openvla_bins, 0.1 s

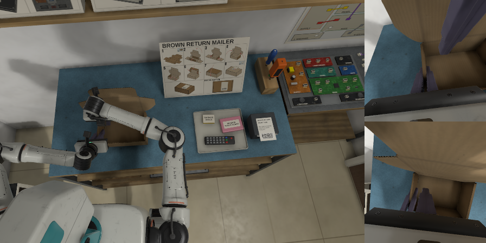R -344 4 1089, -12 23 97, 99 -4 13, 0. L -398 54 1151, -5 -38 92, 100 -6 3, 9. Base. Camera 1141, 1 -35 -94

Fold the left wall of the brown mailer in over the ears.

115 126 131 125 127 129 1 128 128 128 128 128 128 0 128 128 128
